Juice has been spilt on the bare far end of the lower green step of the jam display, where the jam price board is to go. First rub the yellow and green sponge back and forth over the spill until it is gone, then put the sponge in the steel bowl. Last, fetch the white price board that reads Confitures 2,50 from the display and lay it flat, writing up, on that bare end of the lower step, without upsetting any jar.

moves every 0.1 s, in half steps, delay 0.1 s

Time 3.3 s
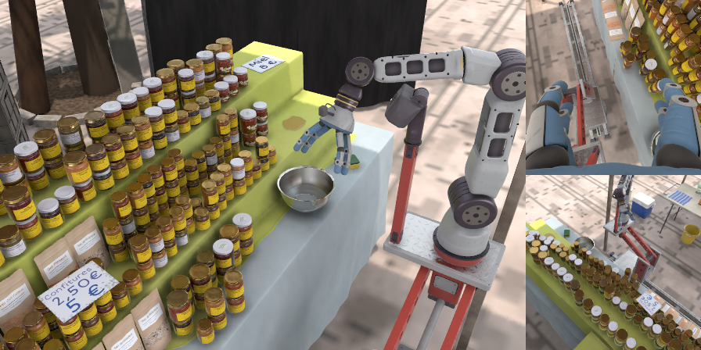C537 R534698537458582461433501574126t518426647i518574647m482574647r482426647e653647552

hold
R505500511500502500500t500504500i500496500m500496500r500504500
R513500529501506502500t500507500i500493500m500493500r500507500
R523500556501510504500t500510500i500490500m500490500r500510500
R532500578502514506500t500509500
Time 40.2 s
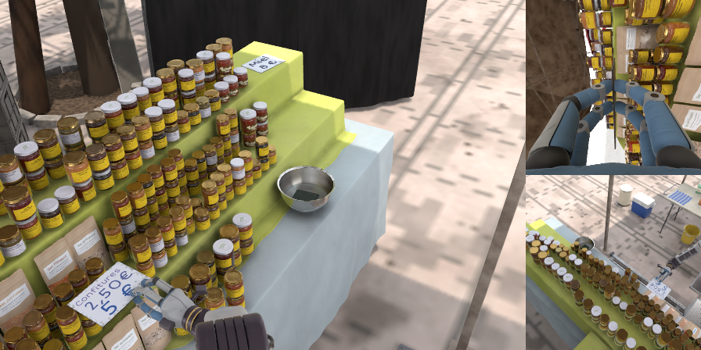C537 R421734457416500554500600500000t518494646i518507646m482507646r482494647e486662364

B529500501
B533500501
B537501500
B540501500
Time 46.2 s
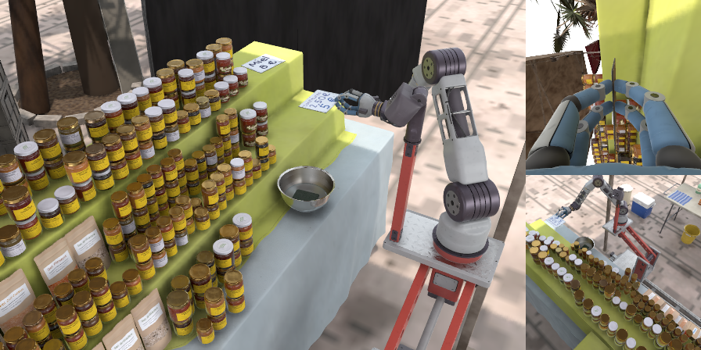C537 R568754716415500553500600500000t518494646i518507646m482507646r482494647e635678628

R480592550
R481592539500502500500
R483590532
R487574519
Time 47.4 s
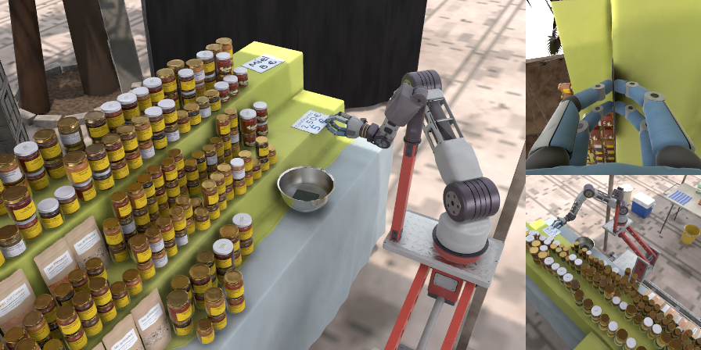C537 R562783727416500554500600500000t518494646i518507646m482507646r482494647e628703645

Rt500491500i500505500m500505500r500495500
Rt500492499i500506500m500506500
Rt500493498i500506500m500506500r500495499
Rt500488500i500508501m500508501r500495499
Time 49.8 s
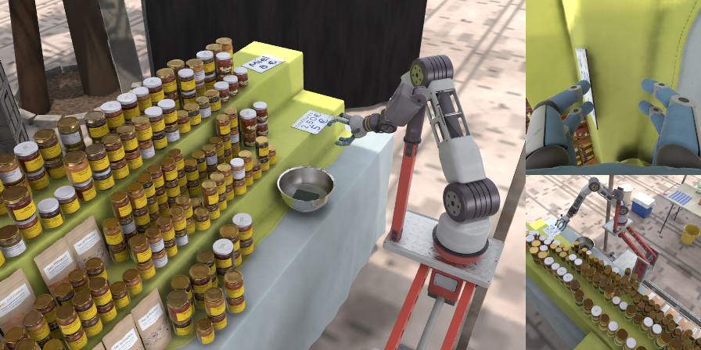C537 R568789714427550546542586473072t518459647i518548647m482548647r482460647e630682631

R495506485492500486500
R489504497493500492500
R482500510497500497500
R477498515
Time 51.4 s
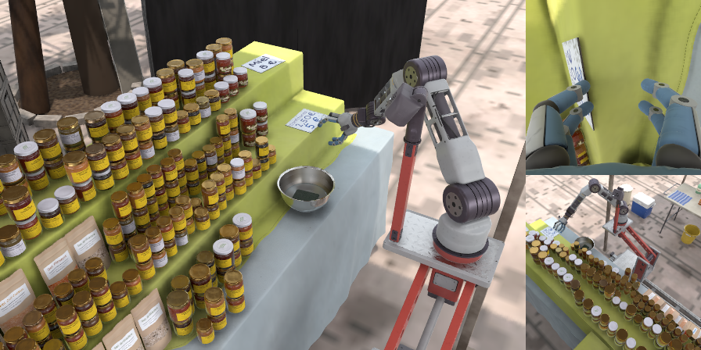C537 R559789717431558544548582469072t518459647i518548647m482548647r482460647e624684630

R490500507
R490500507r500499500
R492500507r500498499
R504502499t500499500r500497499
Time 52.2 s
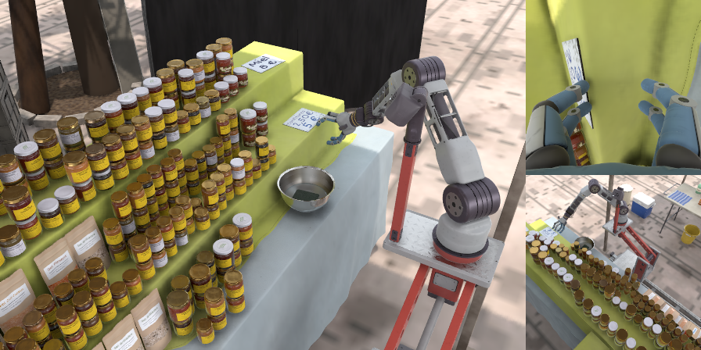C537 R557789718431558544548582469073t518458647i518548647m482548647r482458646e624684631

hold
Rr500501501
hold
R501498502t500501500
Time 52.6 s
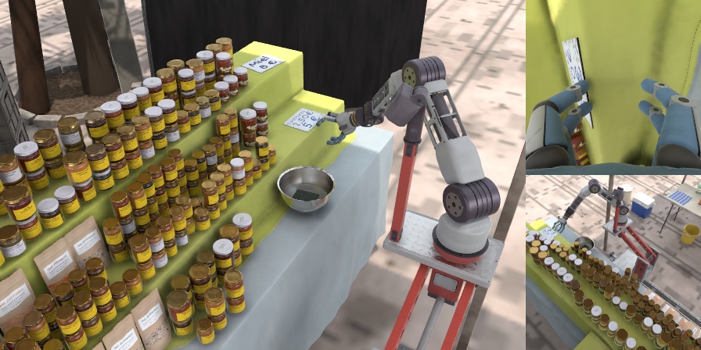C537 R557789718431558544548582469073t518459647i518548647m482548647r482458647e624684631

R495498504t500502500
R491500505t500501500
R491500505
R492500507t500499500
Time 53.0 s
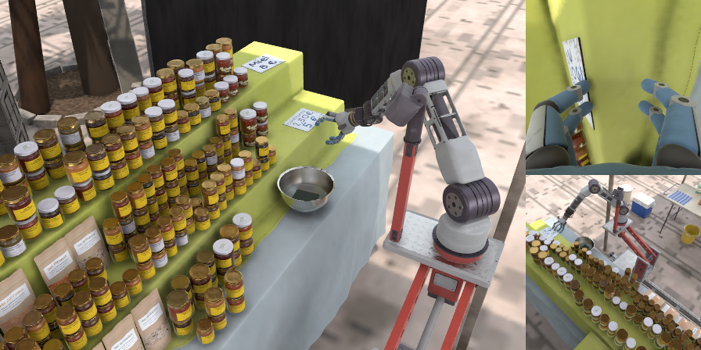C537 R556789719431558544548582469072t518460647i518548647m482548647r482459647e623685631

R492500507
R491500505
R491500505r500501499
R490500507
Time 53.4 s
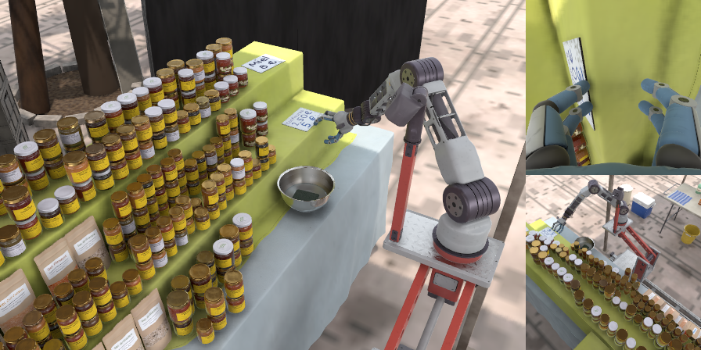C537 R554789720431558544548582469073t518459647i518548647m482548647r482459647e622686631

R492500507
R491500505
R491500505
R491500505r500499501
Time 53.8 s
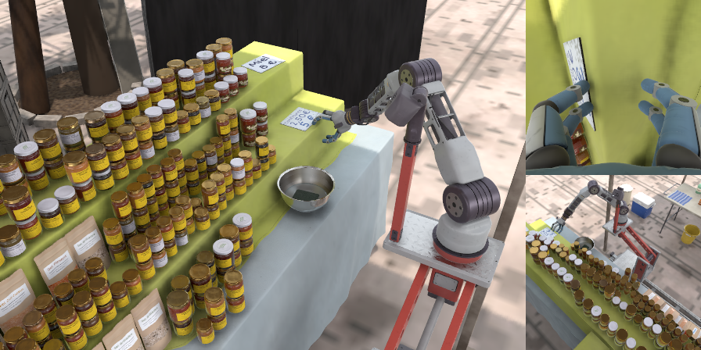C537 R552789721431558544548582469073t518459647i518548647m482548647r482460646e621687632

R492500507
R493500504
hold
R500500500r500501500
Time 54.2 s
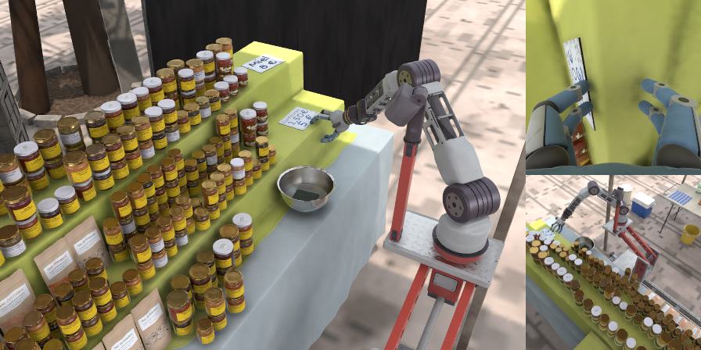C537 R551789722431558544548582469073t518459647i518548647m482548647r482459647e620688632

hold
hold
R514490492t500495500i500499500m500499500r500495500
R530478481499500496500t500491500i500502500m500503500r500491500
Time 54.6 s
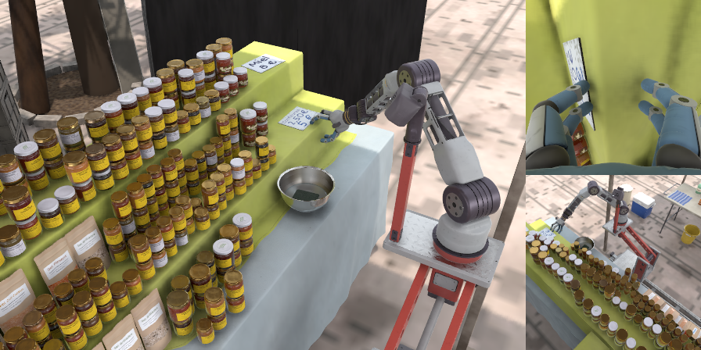C537 R552789721431558544548582469074t518458647i518548647m482547647r482459647e621687632

R546458471498500494500t500488500i500506500m500506500r500488500
R556446464496500493500t500488500i500509500m500510500r500488500
R563434460494500494500t500489500i500511500m500511500r500488500
R563430460494500494500t500489500i500512500m500512500r500488500
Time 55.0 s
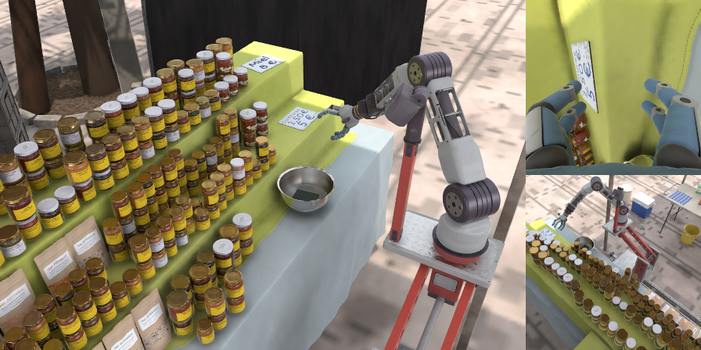C537 R565776713434562542552578466099t518442647i518557647m482558647r482443647e628675623

R557430462496500493500t500488500i500512500m500512500r500488500
R552438465496500493500t500489500i500512500m500512500r500488499
R540454473496500493500t500492500i500511499m500510499r500489499
R528470483t500494500i500507500m500506500
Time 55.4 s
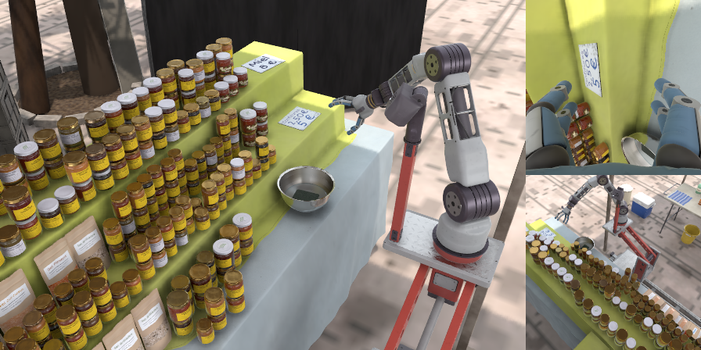C537 R575765707437566541556575464125t518430647i518571647m482571647r482430647e635665611

R514484492i500503500m500503500
hold
hold
hold
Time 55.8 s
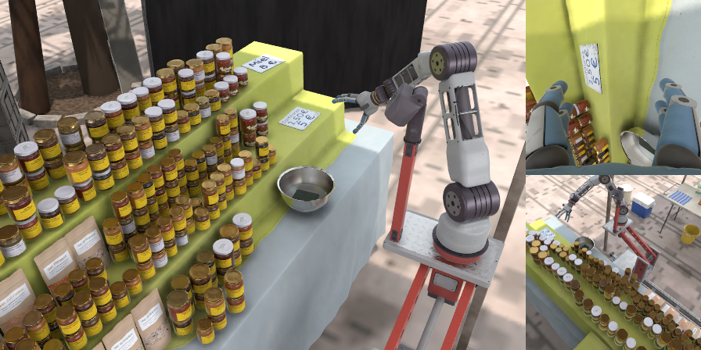C537 R577763706437567541556575464126t518426647i518574647m482574647r482426646e637663609

hold
hold
hold
hold
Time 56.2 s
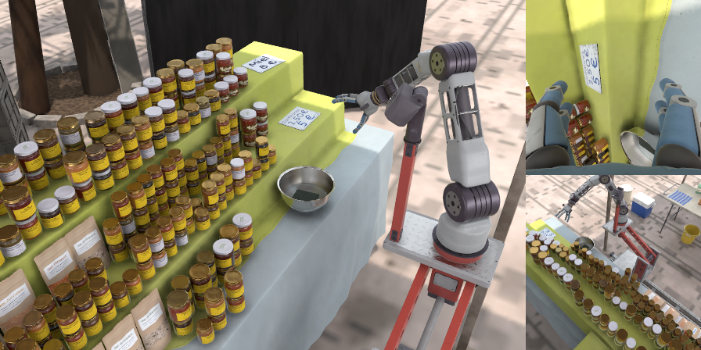C537 R577763706437567541556575464126t518426647i518574647m482574647r482426646e637663609

hold
hold
hold
hold
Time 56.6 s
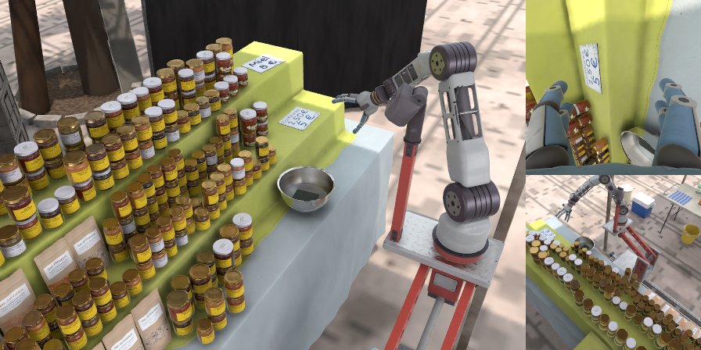C537 R577763706437567541556575464126t518426647i518574647m482574647r482426646e637663609

hold
hold
hold
hold
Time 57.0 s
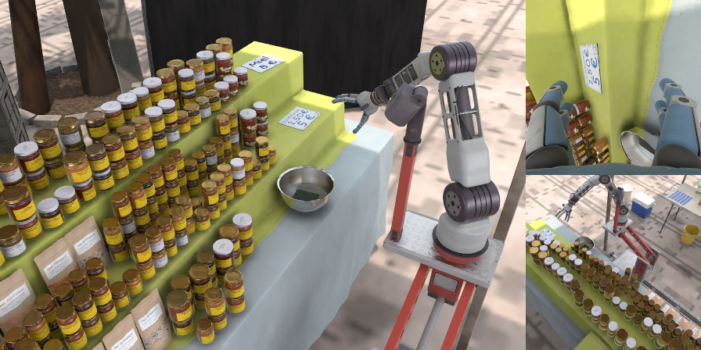C537 R577763706437567541556575464126t518426647i518574647m482574647r482426646e637663609

done
